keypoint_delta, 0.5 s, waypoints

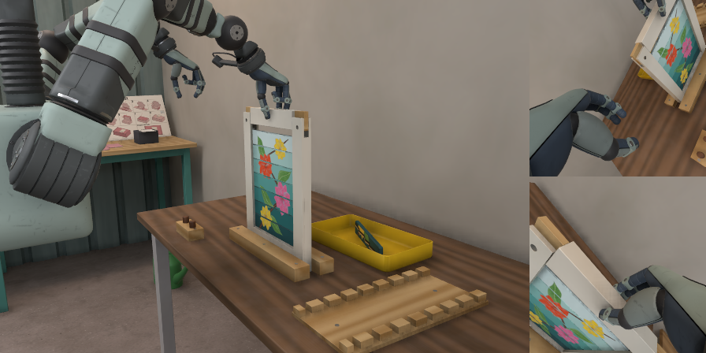R 17 79 1057, 4 100 2, 87 -4 50, 18, tips 13 26 106, 19 57 108, 3 57 109, -8 34 55. L -206 37 1238, -1 100 0, -99 -1 -17, 30, tips 13 -18 104, 20 -61 105, 5 -61 105, -8 -34 55. Base. Camera 422, -1 21 98, 100 3 0

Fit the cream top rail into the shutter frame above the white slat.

R500514501512500505488501491t501523492i499489498m501489496r500500499 L499500501497500498506500499t500504500i499495501m500504499r500500500 B500499500
